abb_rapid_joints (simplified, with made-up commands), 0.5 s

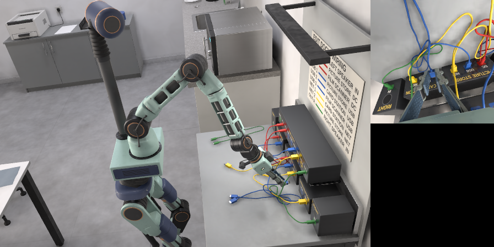R joints 7 43 -15 114 -63 -22 52, 606 -147 82, 57 1 -82, 0 100 1, 17. Torso joints 397. Base. Camera 313 -1231 1160, -6 83 -55, 99 -2 -13
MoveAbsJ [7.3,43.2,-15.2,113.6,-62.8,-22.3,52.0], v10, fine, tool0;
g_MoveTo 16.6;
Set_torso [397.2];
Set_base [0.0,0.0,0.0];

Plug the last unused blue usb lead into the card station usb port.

MoveAbsJ [11.3,48.2,-14.7,107.8,-66.3,-23.4,53.4], v100, fine, tool0;
g_MoveTo 0.0;
